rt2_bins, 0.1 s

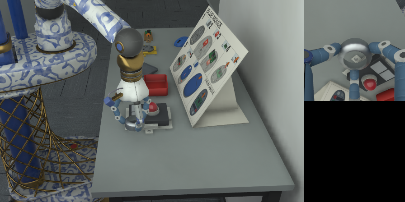R 184 -584 85, 2 0 -100, 7 100 0, 50, tips 0 -32 145, 30 17 146, -28 16 146. Base. Camera -86 -1375 701, 32 77 -55, 92 -39 -1

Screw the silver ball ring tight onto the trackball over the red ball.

0 139 139 130 128 130 134 191 128 128 128 128 128 128 128 128 128 128 128 128
